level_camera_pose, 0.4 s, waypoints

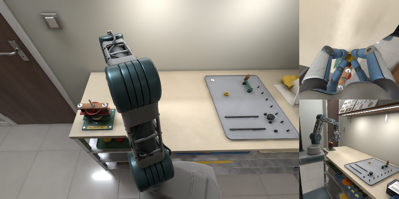R -134 536 466, 0 100 0, -40 0 -92, 21, tips 0 -19 156, 21 0 156, 0 21 156, -19 0 156. Base. Head -3 52. Camera 735, 0 78 62, 100 0 0
R466634366500600500460500408021t500500500i500500500m500500500r500500500 B500500500 E500500

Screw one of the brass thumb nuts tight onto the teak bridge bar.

R436627362500600500494500400007t500509496i486500493m500485493r513500494 E504501
